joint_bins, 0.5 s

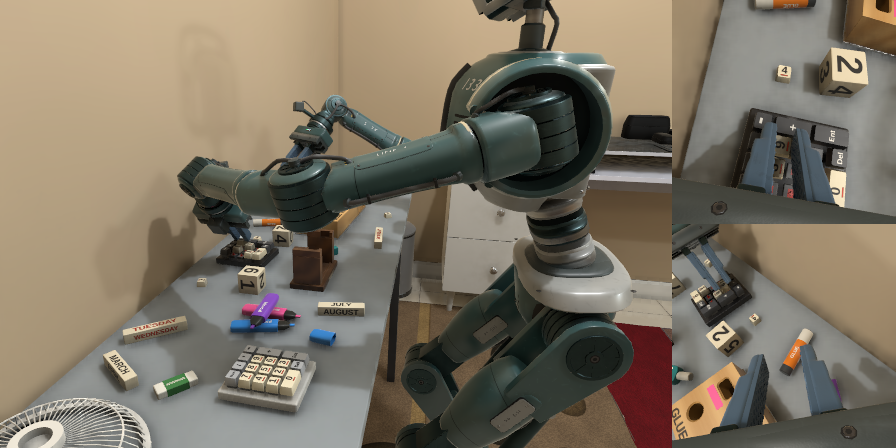R joints 30 42 -6 98 -100 82 -37, 535 -265 150, 43 63 -64, 82 -57 0, 29. L joints 73 15 -80 54 -70 66 -67, 575 -13 54, -7 -63 -77, -99 10 1, 15. Torso joints 336. Base. Camera 183 864 426, 19 -92 -35, -98 -20 0

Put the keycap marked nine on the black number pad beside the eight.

128 128 128 128 128 128 128 67 127 128 128 128 128 128 127 23 128 128 128 128
